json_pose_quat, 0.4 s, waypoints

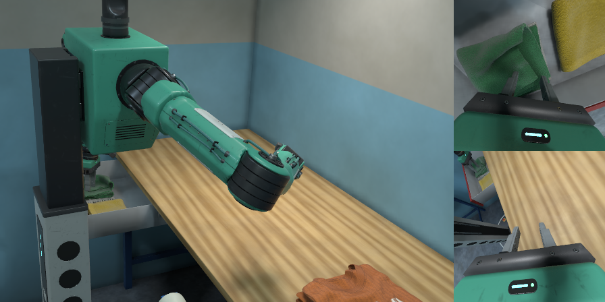R 396 -252 1006, 0 63 -77, 94 -27 -22, 42. L 95 543 726, -6 -10 -99, -56 -82 12, 48. Base. Camera -367 -1408 1696, 46 81 -37, 88 -47 6
{"right": {"position": [0.396, -0.252, 1.006], "rotation": [0.277, -0.772, -0.539, -0.191], "gripper": 0.042}, "left": {"position": [0.095, 0.543, 0.726], "rotation": [0.056, 0.954, -0.295, -0.016], "gripper": 0.048}, "base": [0.000, 0.000, 0.000]}

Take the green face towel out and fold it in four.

{"right": {"rotation": [0.278, -0.772, -0.539, -0.192]}, "left": {"position": [0.095, 0.543, 0.712], "rotation": [0.057, 0.954, -0.295, -0.016]}}
